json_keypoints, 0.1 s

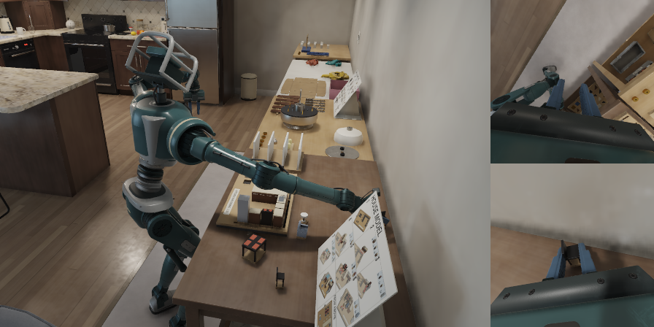R 583 -728 45, 81 -27 -53, -32 -95 -1, 24. L 350 361 188, -1 1 -100, 95 -32 -1, 30. Base. Camera -499 -1367 855, 51 73 -46, 83 -56 1
{"right": {"points": [486.6, -696.1, 107.9, 590.3, -707.5, 44.7, 576.2, -749.3, 44.4]}, "left": {"points": [350.7, 359.6, 307.9, 373.7, 353.2, 187.6, 326.5, 369.3, 188.1]}, "base": [0.0, 0.0, 0.000]}

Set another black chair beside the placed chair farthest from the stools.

{"right": {"points": [486.6, -696.1, 119.9, 589.4, -710.2, 56.7, 577.1, -746.5, 56.4]}, "left": {"points": [350.6, 359.4, 308.0, 373.5, 353.0, 187.8, 326.3, 369.1, 188.3]}, "base": [-0.1, 0.0, 0.000]}
